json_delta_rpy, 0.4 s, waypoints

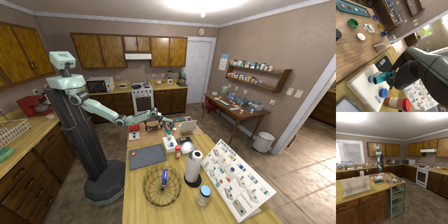R 843 250 1095, 28 -20 -94, 67 74 4, 6, tips 18 39 148, 21 73 150, 8 54 75, -14 51 68. Base. Camera 1127 -620 1822, -28 83 -49, 94 33 1

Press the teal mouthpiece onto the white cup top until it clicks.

{"arm": {"position": {"x": 0.0, "y": 0.0, "z": 4.0}, "rotation": {"roll": -0.2, "pitch": 0.4, "yaw": 0.1}, "grip": 0.00, "thumb": {"thumb_x": 3.4, "thumb_y": 23.5, "thumb_z": -7.9}, "index": {"index_x": 3.8, "index_y": -22.9, "index_z": -9.0}, "middle": {"middle_x": 0.0, "middle_y": 0.1, "middle_z": 0.0}, "ring": {"ring_x": 0.0, "ring_y": 0.0, "ring_z": -0.1}}}
